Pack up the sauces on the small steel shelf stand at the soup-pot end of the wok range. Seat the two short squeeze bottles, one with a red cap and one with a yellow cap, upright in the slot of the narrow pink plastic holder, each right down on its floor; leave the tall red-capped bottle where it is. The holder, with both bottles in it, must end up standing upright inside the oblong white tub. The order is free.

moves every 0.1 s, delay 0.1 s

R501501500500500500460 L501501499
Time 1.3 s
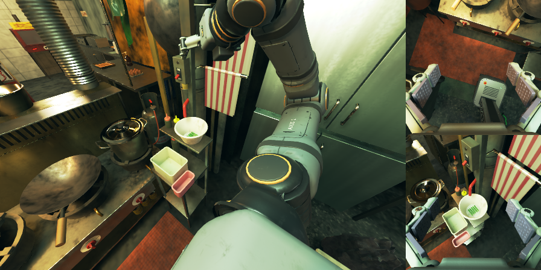C543 R498521354473550582596505528106e569546333 L371568214458590513533502595106e426516132

R497507504498501501460
R490515511496503502460
R482527518494505503460e499499501
R475537525492506503460e498500501 L500501500
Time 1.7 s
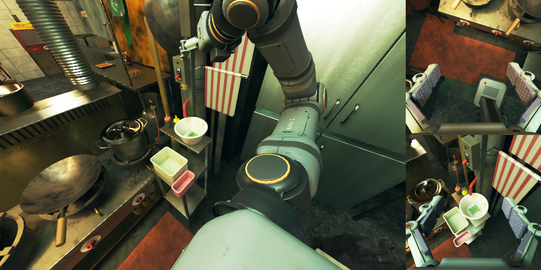C543 R496524357474552581596507526082e568547334 L371568214458590513533502595106e425516132

R470547527492506502460e502495498
R468553528492505502462e496501503
R467558525494504502500e495502504
R468562522495503502500e489512508
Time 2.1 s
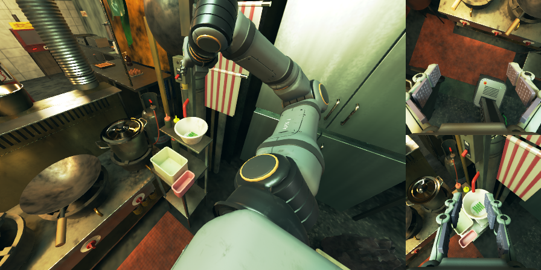C543 R486539366478558578598511519030e568547334 L371568214458590513533502595106e426516132

R470563517496501501500e488518509
R472561512497500501500e480541513
R474560508e472566513
R475563504498500502500e465584509
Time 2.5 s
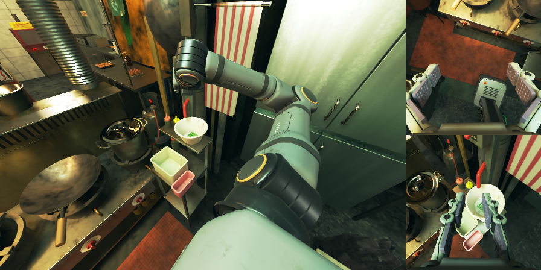C543 R477558371479561577598513517030e563556337 L371568214458590513533502595106e426516132

R477567500498501502500e463594499
R480570496498502503500
R485572492498505503500
R492573488497508504500
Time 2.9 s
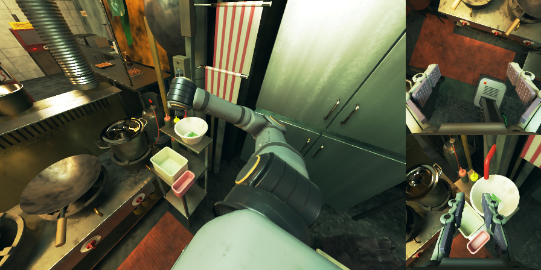C543 R470578371478562576598516516030e552585335 L371568214458590513532502595106e426516132

R499573484496513504500
R507572482494517503500
R514570480493521501500
R519567479492523499500
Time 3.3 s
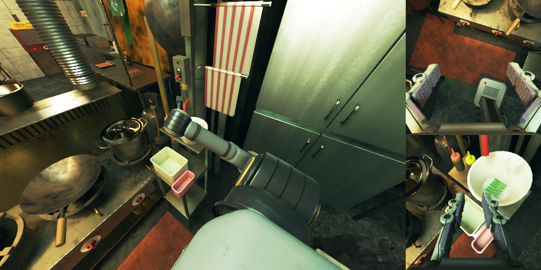C543 R470600367486565575598520501030e542613315 L371568214458590513532502595106e426516132

R521565478491524497500
R521562477491525495500
R519562477491525493500
R516563477492524492500
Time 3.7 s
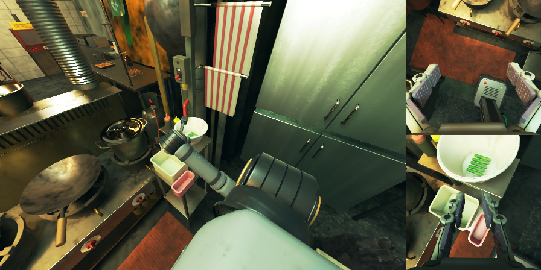C543 R476619360507572569595516474030e531626291 L371568214458590513532502595106e426516132

R512565477493523491500
R508568478495522491500
R505570480497521491500
R502569483500518492500
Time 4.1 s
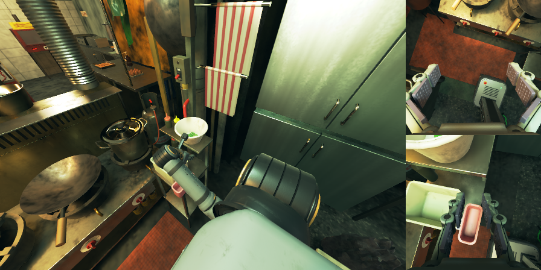C543 R479639354529574560587505451030e522628274 L371568214458590513532502595106e426516132

R501566487502515493500
R501558491503512494500
R502547495503509496500
R501530497
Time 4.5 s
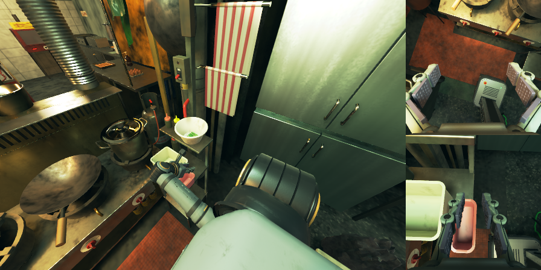C543 R479658351544570556579500439030e518628269 L371568214458590513532502595106e426516132

hold
hold
hold
hold
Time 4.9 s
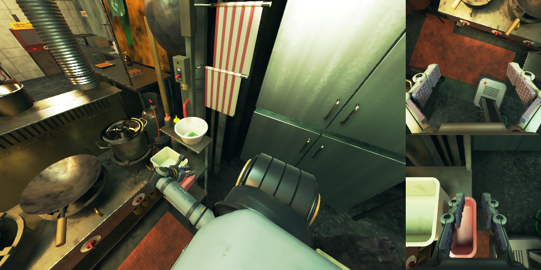C543 R479662351545569556578500437030e517628269 L371568214459590513532502595106e426516132

hold
hold
hold
R502501500
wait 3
R501514499
R501527499
R501541498
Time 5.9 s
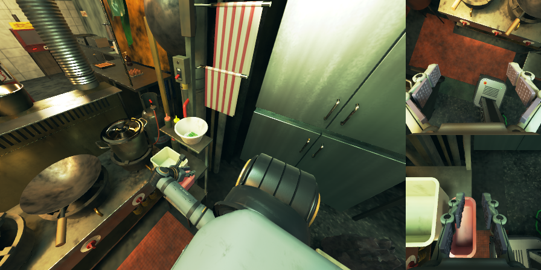C543 R479663351545569556578500437030e518628269 L371568214458590513532502595106e426516132

R500547498500499500500
R500547498
R500542498
R501535499
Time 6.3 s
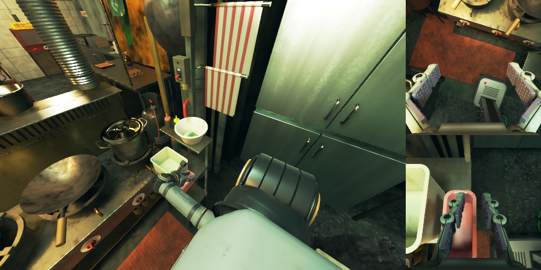C543 R479677350545569556578499438030e518628270 L371568214458590513533502595106e426516132

R501527499
R501518499
hold
hold
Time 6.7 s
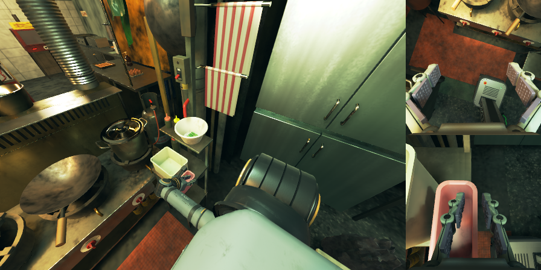C543 R479685350545569556578500438030e518628271 L371568214458590513533502595106e426516132

R501502500
hold
hold
R501501500500500500470
hold
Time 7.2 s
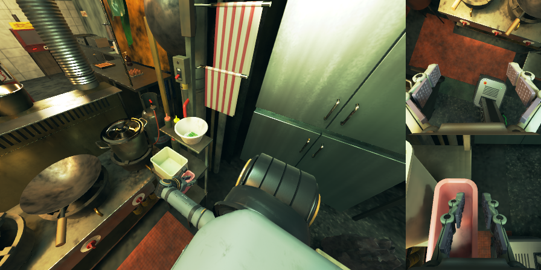C543 R479685350545569556578500438030e518628271 L371568214459590513532502595106e426516132

hold
hold
hold
hold
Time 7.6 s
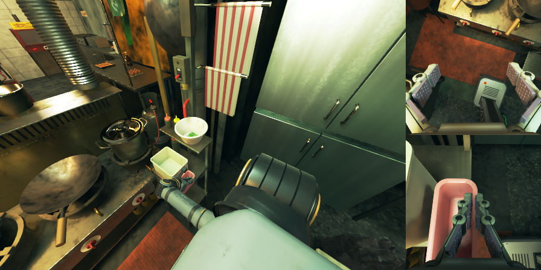C543 R479685350545569556578500438003e518628271 L371568214459590513532502595106e426516132

hold
hold
R501488499
R501473499
R501455499
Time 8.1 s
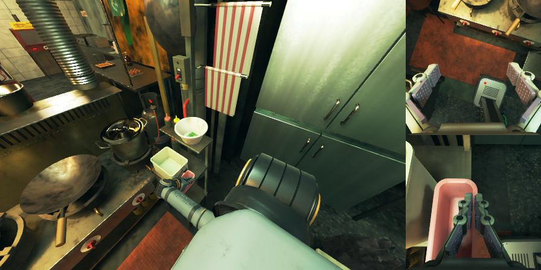C543 R480682350545569556579500438002e518628270 L371568214459590513532502595106e426516132

R502442498
R502434498
R502431499500500500500
R497438504500496500500
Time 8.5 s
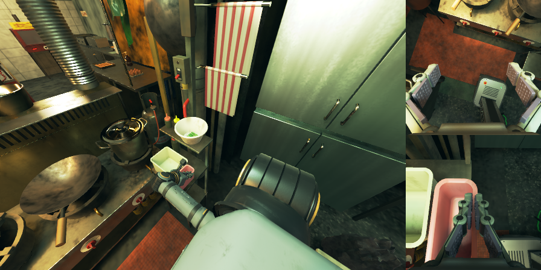C543 R480664349544570556579500439002e518628268 L371568214459590513532502595106e426516132

R491450510501491500500
R484467516501484500500
R479482521501479500500
R475492523501476500500
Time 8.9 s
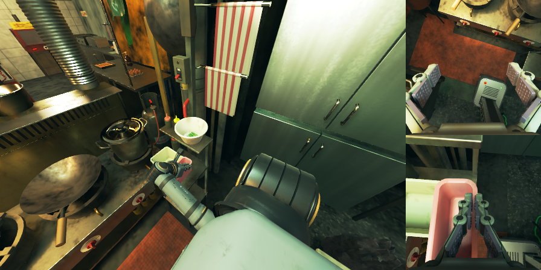C543 R476651353537570562586500449002e517628268 L371568214459590513532502595106e426516132

R474498525501474500500
R473500525500474500500
R473502525500474500500
R473502526500474501500
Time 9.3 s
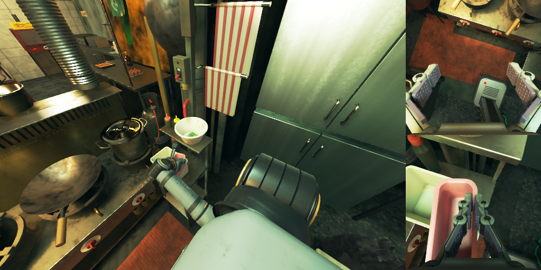C543 R467650361519569569596499474002e519628273 L371568214459590513533501595106e426516132

R473502526500473501500
R473501527500473501500
R474501527500473501500
R474502527500473501500
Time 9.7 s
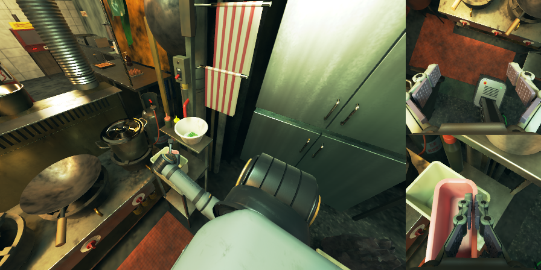C543 R459651369500569572600499501002e523628281 L371568214459590513533501595106e426516132

R475502527500473501500
R475502527500473501500
R475501527500474501500
R476501527500474501500
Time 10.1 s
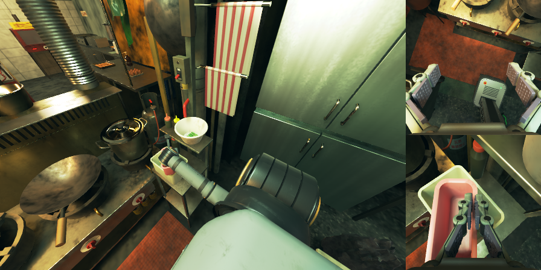C543 R451651378480570569596499529002e527626292 L371568214459590513533501595106e426516132

R476501528500474501500
R476501528500473501500
R478501527500475501500
R485500519500481501500
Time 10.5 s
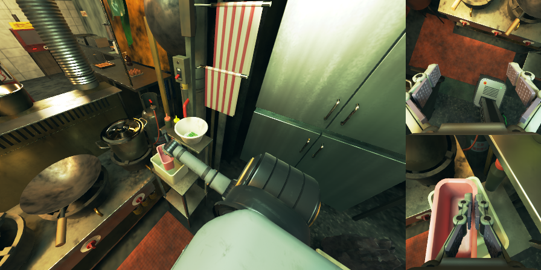C543 R443652386462570561584499554002e529622303 L371568214458590513533501595106e426516132

R492499511
hold
hold
hold
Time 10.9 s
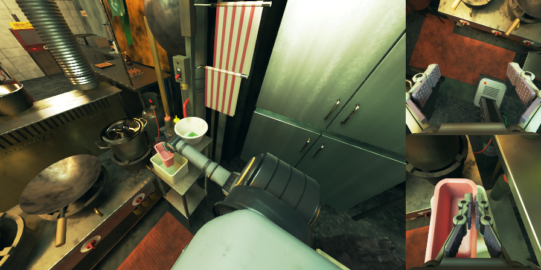C543 R441652389456569557579500562002e529620306 L371568214458590513533502595106e426516132

hold
R501514501
R501528501
R501545501
R501554500
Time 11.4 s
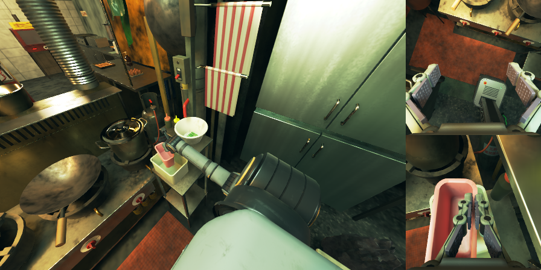C543 R441656390456569557579500562002e528621305 L371568214458590513532502595106e426516132

R501558499
R502556499
R502550498
R502542498
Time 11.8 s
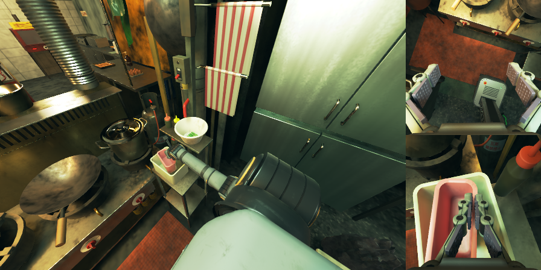C543 R441673390456569557579500562002e524622302 L371568214458590513532502595106e426516132

R501532498
R501524498
R501515499
hold
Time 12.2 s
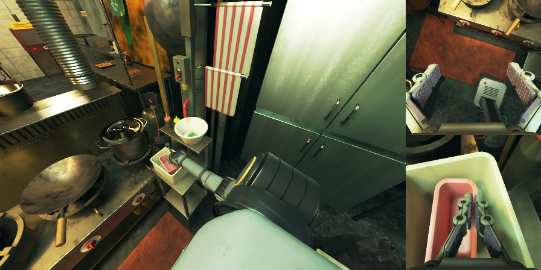C543 R441683390455569557579500562002e521622302 L371568214458590513533502595106e426516132

hold
R501502499
hold
hold
R501502499500500500518
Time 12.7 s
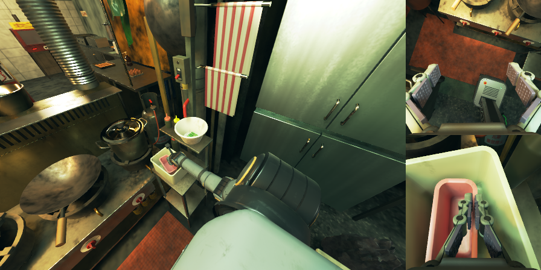C543 R441684390456570557579500562002e521622302 L371568214458590513533502595106e426516132

hold
hold
hold
hold
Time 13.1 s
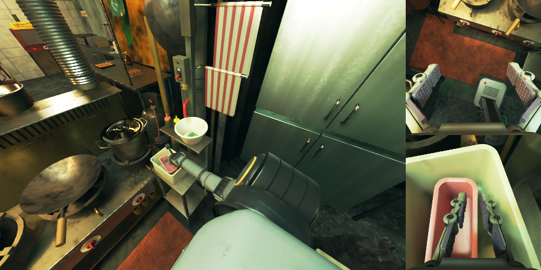C543 R441685390456570556579500562024e521622302 L371568214459590513532502595106e426516132

hold
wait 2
R499488498
R498473496500500500503
R497456495
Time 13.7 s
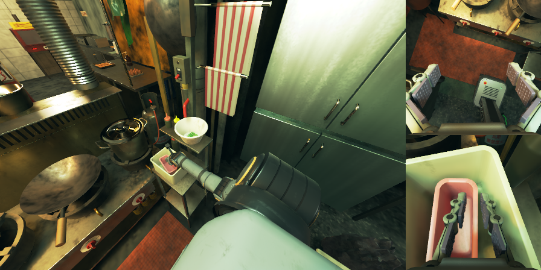C543 R441682389456570557579500562024e522622302 L371568214459590513532502595106e426516132

R497445495
R499437497500502500500
R501433500501504500500
R504431504501509501500
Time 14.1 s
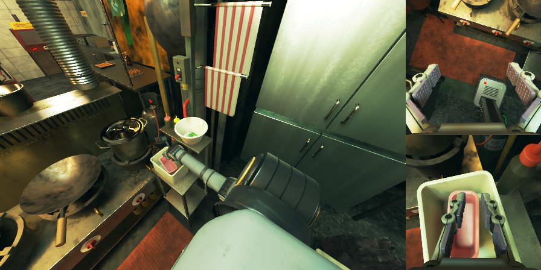C543 R440664388457570557580500560027e526622303 L371568214459590513532502595106e426516132

R507430509502514501500
R509429512502517501500
R511430514502518501500
R512429516502518501500
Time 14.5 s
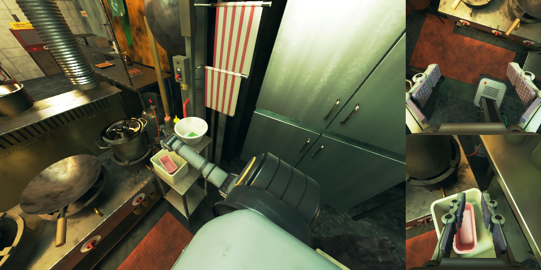C543 R442643391465568564588500548027e525620307 L371568214459590513532502595106e426516132

R513431517502518501500
R515433519502519501500
R518438523503520501500
R523445530503520500500
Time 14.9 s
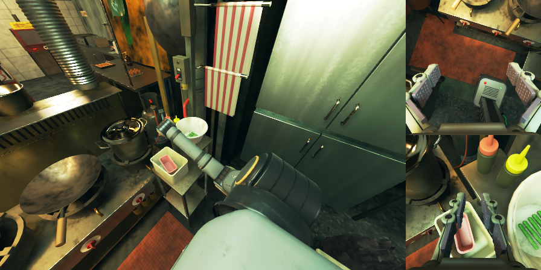C543 R446622397477566571595500531027e520616313 L371568214458590513532502595106e426516132

R528454537502518500500
R529466539502516500500
R528477537502513500500
R521487526
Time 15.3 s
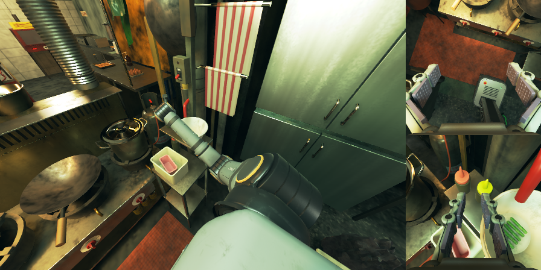C543 R454610408490565575599500514027e518610321 L371568214458590513533502595106e426516132

R513494515501505500500
R506498505
hold
hold
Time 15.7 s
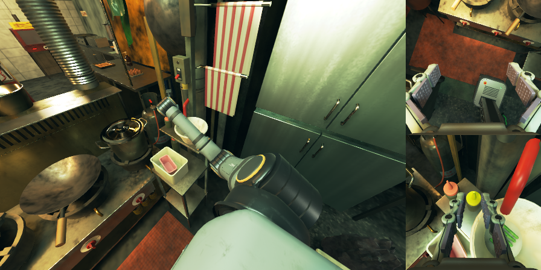C543 R457608412493565576600500509027e518608323 L371568214458590513532502595106e426516132

hold
R500513509
R500525518
R499534524
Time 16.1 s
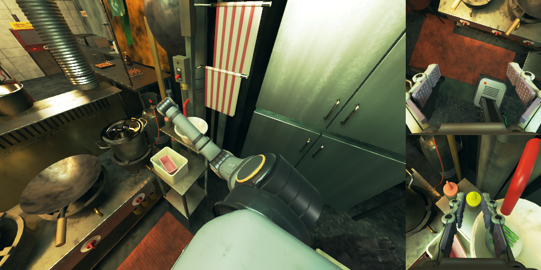C543 R456611414493565576600500509027e518608323 L371568214458590513532502595106e426516132

R499534524
R500525517
hold
hold
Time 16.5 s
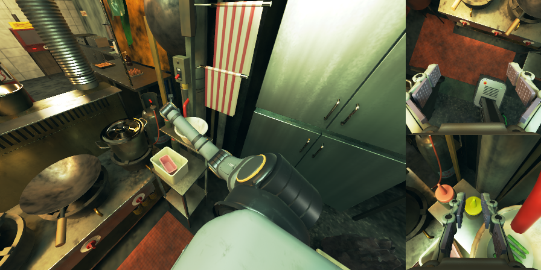C543 R456619420493565576600500509027e516607323 L371568214458590513533502595106e426516132

hold
hold
hold
R501501500500500500473
hold
